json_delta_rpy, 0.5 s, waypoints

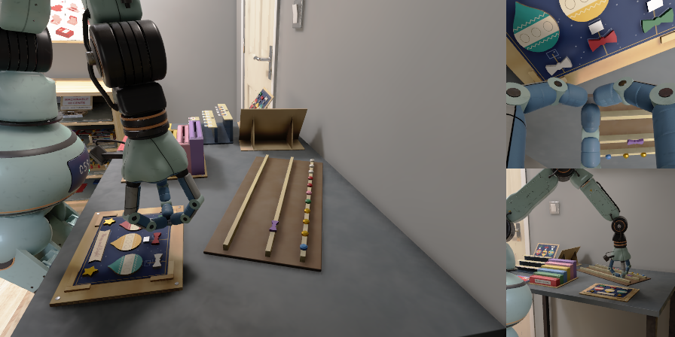R 306 -415 58, 11 1 -99, 80 59 9, 8, tips 0 -12 132, 10 6 133, -10 6 132. Base. Camera 349 -848 336, 18 90 -40, 98 -19 2

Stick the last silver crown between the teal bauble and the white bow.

{"arm": {"position": {"x": -35.7, "y": -30.7, "z": -13.5}, "rotation": {"roll": -3.1, "pitch": -0.1, "yaw": 24.0}, "grip": 0.00, "thumb": {"thumb_x": 0.0, "thumb_y": 6.5, "thumb_z": -4.5}, "index": {"index_x": -10.5, "index_y": -5.0, "index_z": -7.5}, "middle": {"middle_x": 9.5, "middle_y": -5.5, "middle_z": -7.5}}, "base": {"forward": -0.2, "left": -0.2, "turn_left": 0.0}}
